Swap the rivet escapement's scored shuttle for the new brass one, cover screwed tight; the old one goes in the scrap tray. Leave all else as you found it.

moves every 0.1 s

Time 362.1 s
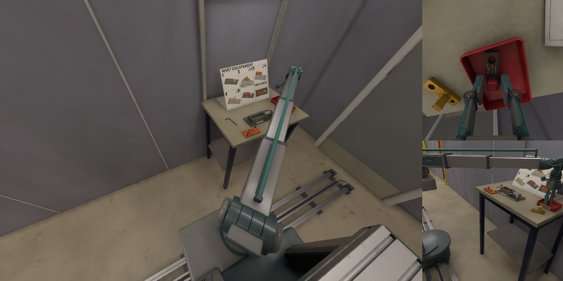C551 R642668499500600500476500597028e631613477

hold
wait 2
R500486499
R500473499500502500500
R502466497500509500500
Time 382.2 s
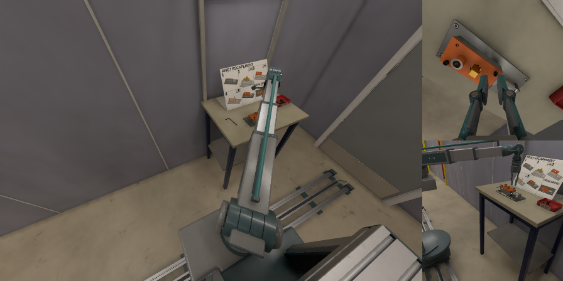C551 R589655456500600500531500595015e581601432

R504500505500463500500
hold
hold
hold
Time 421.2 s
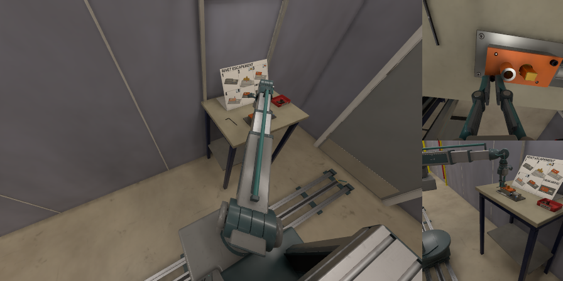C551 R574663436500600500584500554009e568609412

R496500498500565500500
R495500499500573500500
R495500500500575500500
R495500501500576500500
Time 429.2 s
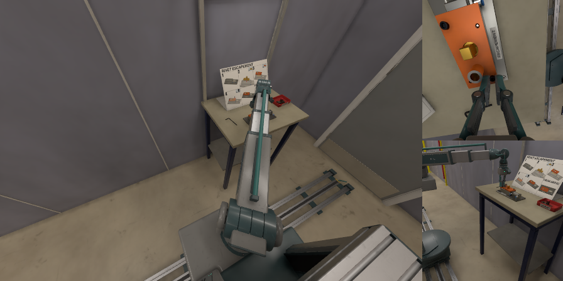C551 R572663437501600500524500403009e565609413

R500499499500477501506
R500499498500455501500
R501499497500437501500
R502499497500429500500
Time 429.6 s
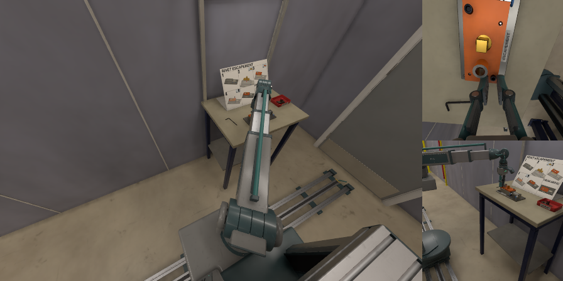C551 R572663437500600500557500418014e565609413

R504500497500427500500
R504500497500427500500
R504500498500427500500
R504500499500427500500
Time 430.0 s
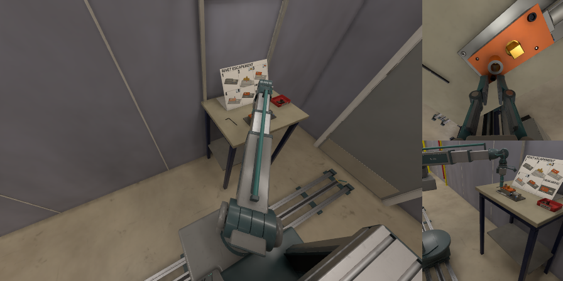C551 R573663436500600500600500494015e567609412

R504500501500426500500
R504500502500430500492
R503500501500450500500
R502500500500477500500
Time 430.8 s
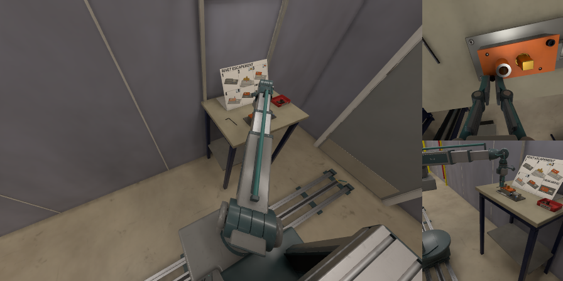C551 R574663436500600500598500520009e567609412

R494500500500575500500
R494500501500576500500
R495500502500576500500
R495500503500576501500
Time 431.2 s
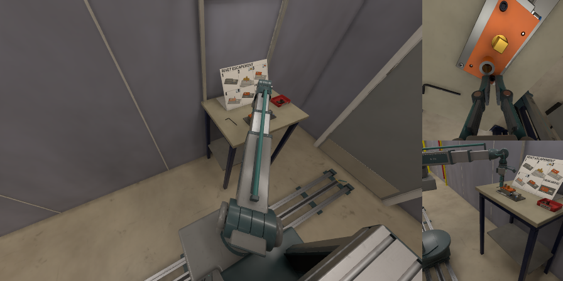C551 R572663436500600500581500441009e566609412

R496499504500577501500
R496499504500569501506
R498499502500530501500
R499499499500484501500
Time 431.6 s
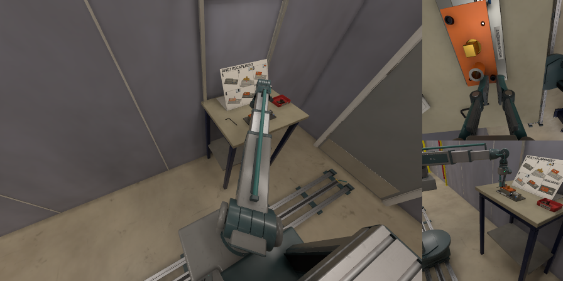C551 R571663437500600500534500406015e565609413

R502499497500449500500
R503500496500432500500
R504501497500426500500
R504500498500424500500
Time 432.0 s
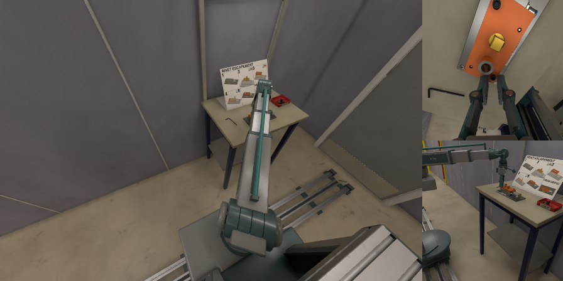C551 R572663436500600500587500451015e566608412

R505500499500423500500
R505500500500423500500
R505500500500423500500
R504500501500427500492
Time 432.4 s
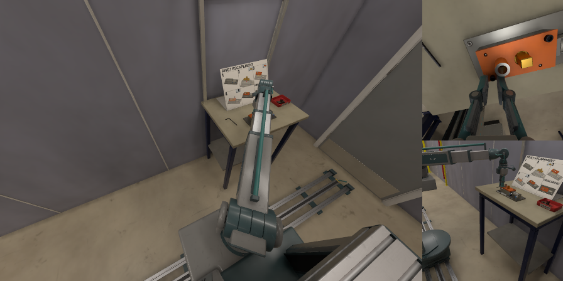C551 R574663436500600500595500532015e567609412

R503500501500448500500
R501500501500475500500
R499500500500512500500
R497500499500542500500
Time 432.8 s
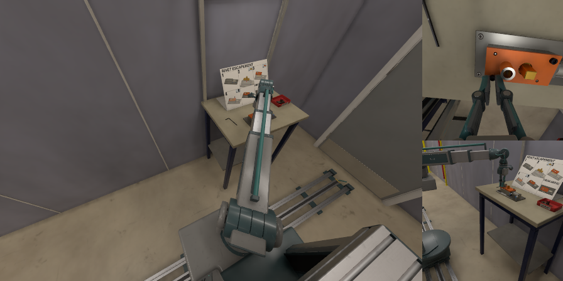C551 R574663436500600500585500553008e568608412

R495501499500562500500
R495501499500572500500
R494500500500575500500
R494500501500576500500
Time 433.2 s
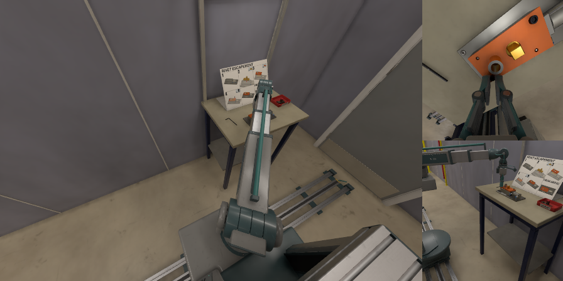C551 R573663436500600500598500479008e566608412

R495500502500576501500
R495500503500576501500
R496500504500576501500
R496500504500569501507
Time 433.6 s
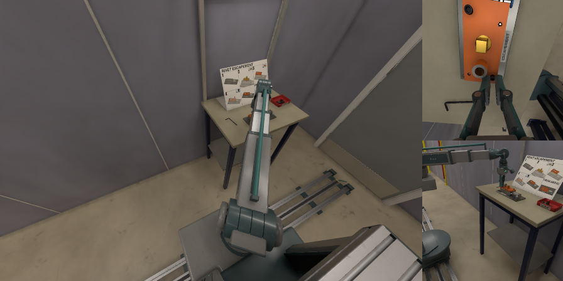C551 R572663437500600500550500413008e565608413

R498500502500530501500
R499500499500484500500
R501501498500448500500
R503501496501432500500
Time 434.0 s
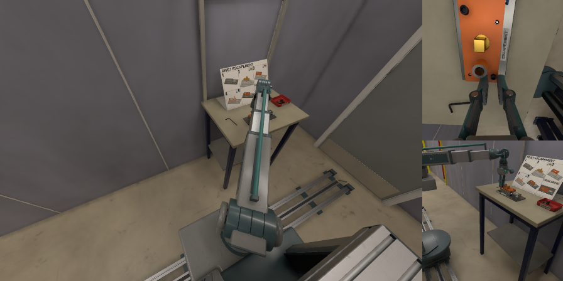C551 R572663437500600500560500420015e565609413

R504500497500426500500
R504500497500424500500
R505500499500423500500
R505500500500423500500
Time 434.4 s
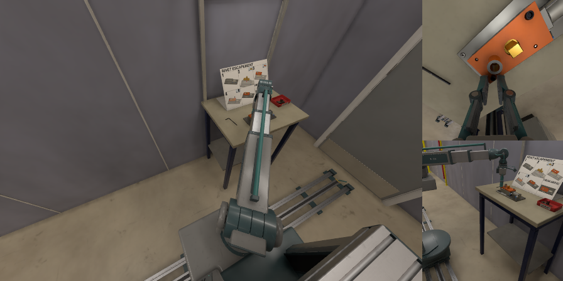C551 R573663436500600500600500491015e566609412

R505500501500423500500
R504500501500427500492
R503500501500447500500
R501500500500475500500
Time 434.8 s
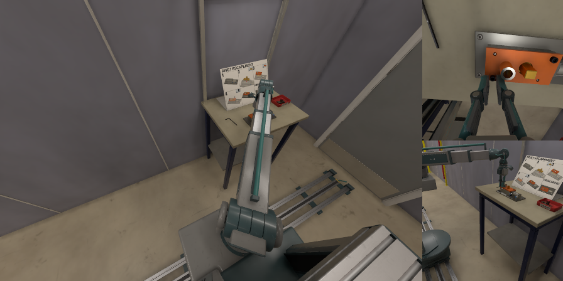C551 R574663436500600500581500559009e568609412

R499500500500512500500
R497500499500543500500
R495500499500563500500
R495500499500572500497
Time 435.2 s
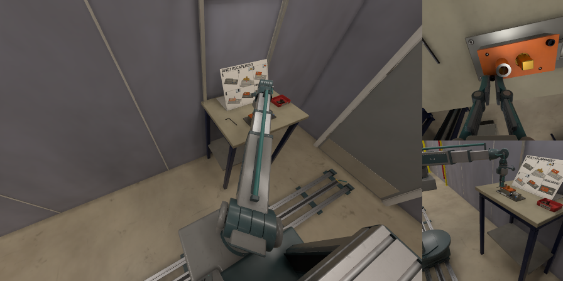C551 R574663436500600500598500519008e567609412

R494500500500575500500
R494500501500575500500
R495500502500576501500
R495500503500576501500
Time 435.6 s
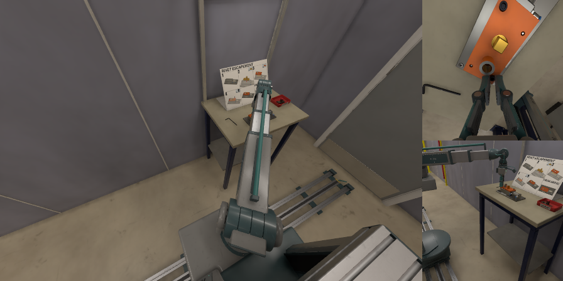C551 R572663436500600500581500441008e566609412

R496500504500576501500
R496500504500569501507
R498500502500530501500
R499500499500484501500
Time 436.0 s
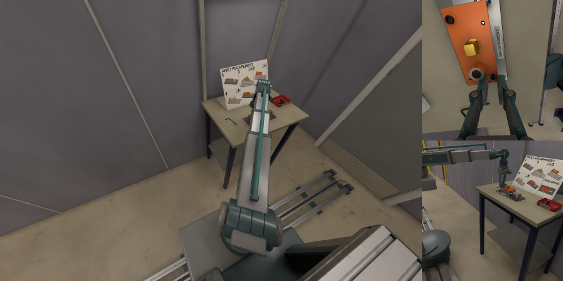C551 R571663437500600500532500405016e565609413

R502500497500449500500
R503500496500432500500
R504500497501426500500
R504500498500424500500
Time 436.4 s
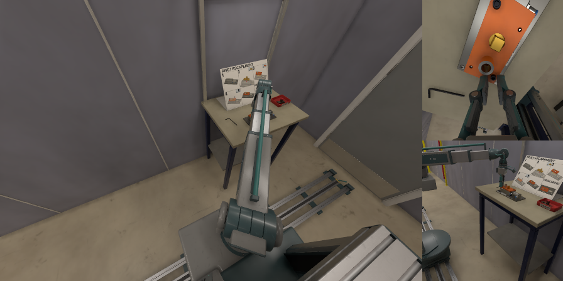C551 R572663436500600500587500451015e566609412

R505500499500423500500
R505500500500423500500
R505500501500423500500
R504500501500427500492
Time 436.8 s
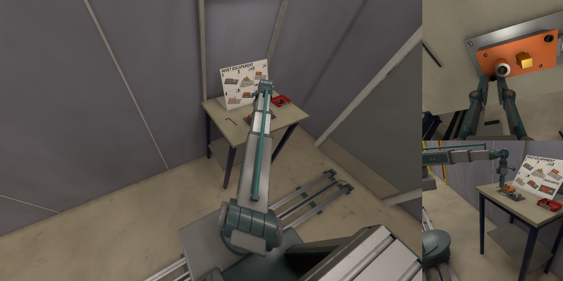C551 R574663436500600500595501532015e567609412

R503500501500447500500
hold
hold
R500500500500497500500
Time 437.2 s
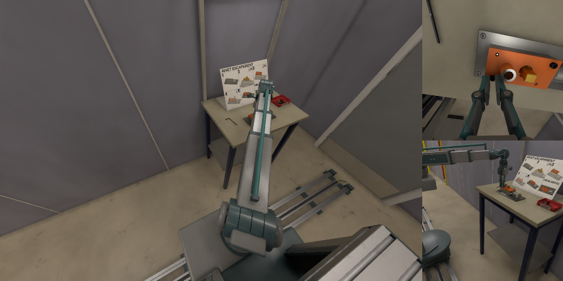C551 R574663436500600500578501563009e568609413

hold
R499500500500500500497
hold
hold
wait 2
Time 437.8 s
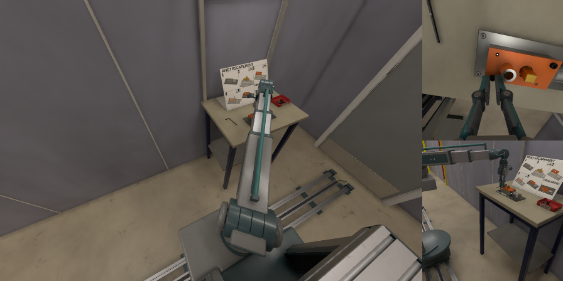C551 R574663436500600500578500563009e568609413

R498500499501524500500
R497500498501547500500
R496500498501565500500
R495500499500573500500
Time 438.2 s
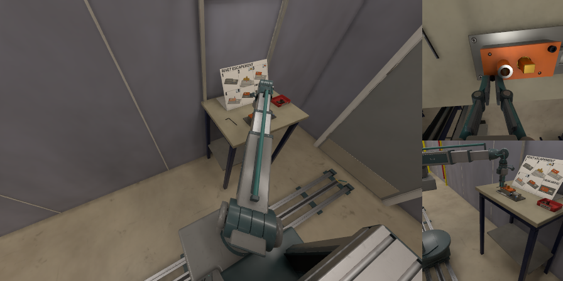C551 R574663436500600500592500539009e567609412

R495500500500576500500
R494500500500577500500
R495500501500577501500
R495500502500577501500
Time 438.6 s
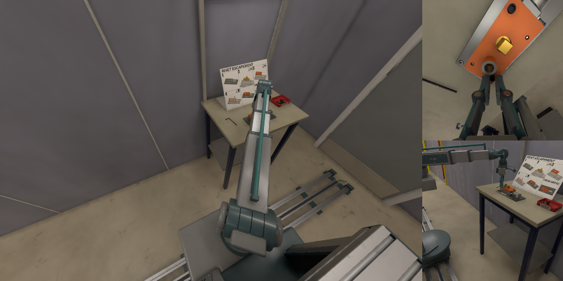C551 R573663436501600500591500459009e565609412

R496500503500577501500
R496500503500569501507
R498499501500530501500
R499499499500485501500
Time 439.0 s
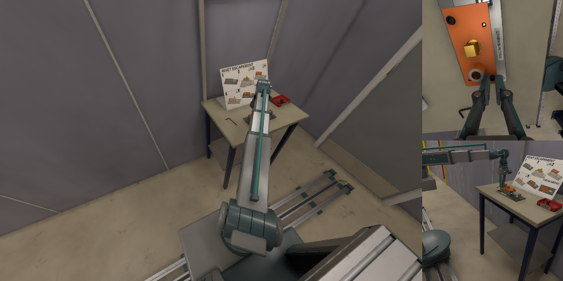C551 R571663437500600500532500405011e565609413

R501500497500449500500
R503500497500432500500
R504500497500426500500
R504500498500424500500
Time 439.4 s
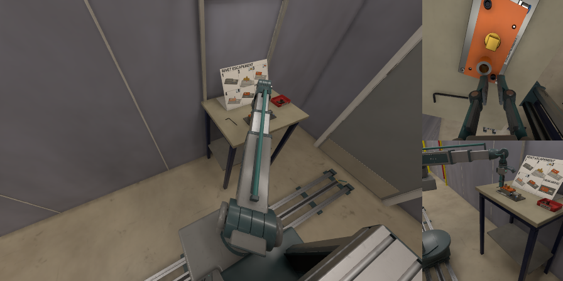C551 R572663436500600500581500442016e566609412

R505500499500423500500
R505500499500423500500
R505500501500423499500
R504500501500427499490
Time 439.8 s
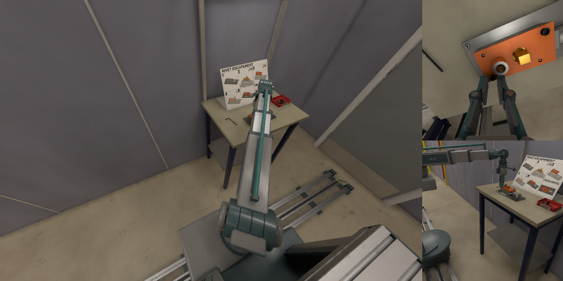C551 R574663436500600500598500522016e567609412

R503500501500447500500
R501500501500475500500
R499500500500512500500
R497500499500543500500
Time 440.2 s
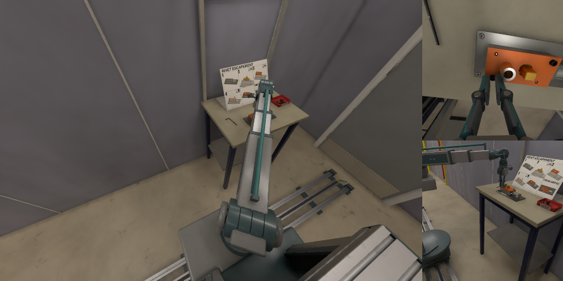C551 R574663436500600500580500560009e567609412

R496500499500563500500
R495500499500572500500
R495500500500575500496
R495500501500575501500
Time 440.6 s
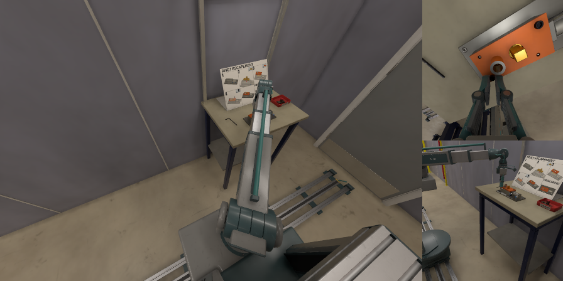C551 R573663436501600500599499488008e566609412

R495500502500576501500
R495500503501576501500
R496500504501576501500
R497500504501569501510
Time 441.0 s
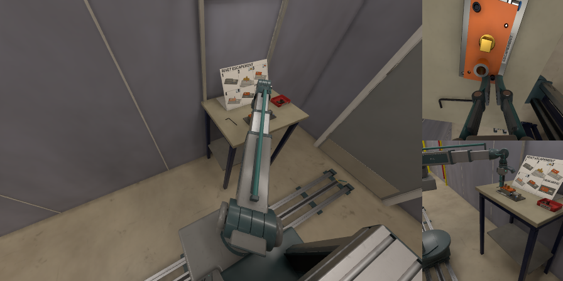C551 R572663437501600500558500419008e565609413

R498500502500530501507
R499500499500484501500
R501500497500449500500
R503500496500432500500
